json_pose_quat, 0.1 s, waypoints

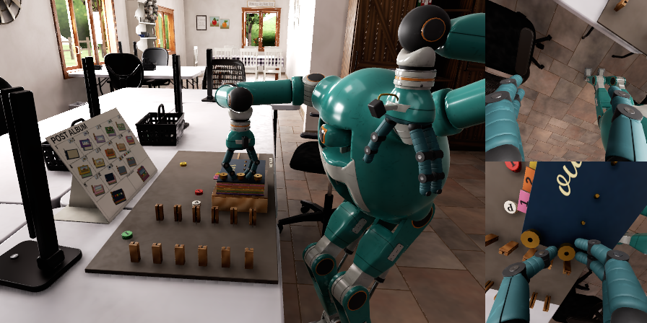R 447 -49 870, -1 1 -100, -100 -3 1, 26, tips 0 -22 145, 12 21 146, -12 21 146. L 319 423 1053, 0 0 -100, 0 -100 0, 126, tips 0 75 145, 12 -74 147, -12 -74 147. Base. Camera 776 847 1275, -33 -88 -35, -94 35 1
{"right": {"position": [0.447, -0.049, 0.870], "rotation": [0.001, -0.718, 0.696, 0.007], "gripper": 0.026, "thumb": [0.000, -0.022, 0.145], "index": [0.012, 0.021, 0.146], "middle": [-0.012, 0.021, 0.146]}, "left": {"position": [0.319, 0.423, 1.053], "rotation": [0.000, -1.000, 0.000, 0.000], "gripper": 0.126, "thumb": [0.000, 0.075, 0.145], "index": [0.012, -0.074, 0.147], "middle": [-0.012, -0.074, 0.147]}, "base": [0.000, 0.000, 0.000]}

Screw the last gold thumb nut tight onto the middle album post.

{"right": {"position": [0.446, -0.048, 0.869], "rotation": [0.002, -0.869, 0.494, 0.004]}, "left": {"position": [0.319, 0.423, 1.052]}}
